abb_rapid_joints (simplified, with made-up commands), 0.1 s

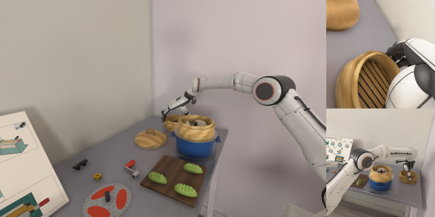R joints 21 40 60 9 57 -81, 816 -222 45, 9 -23 -97, 88 47 -3, 136, tips 23 -30 167, 30 163 167, 6 163 170, -18 159 168, -40 155 140. Torso joints 363. Base. Camera 228 555 428, 65 -70 -29, -73 -68 0
MoveAbsJ [21.3,40.0,59.8,8.9,57.3,-80.5], v10, fine, tool0;
g_MoveTo 136.3;
Set_thumb [22.7,-29.5,166.7];
Set_index [30.0,163.4,166.8];
Set_middle [5.6,163.4,170.2];
Set_ring [-17.8,159.4,167.8];
Set_little [-40.2,155.1,140.1];
Set_torso [363.3];
Set_base [0.0,0.0,0.0];

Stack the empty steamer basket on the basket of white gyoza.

MoveAbsJ [21.3,40.0,59.9,9.1,57.2,-80.6], v10, fine, tool0;
Set_thumb [19.2,-23.9,168.0];
Set_index [30.0,158.2,169.8];
Set_middle [5.7,154.3,173.1];
Set_ring [-17.8,154.9,168.8];
Set_little [-40.2,153.8,141.1];
Set_base [0.1,0.0,0.0];
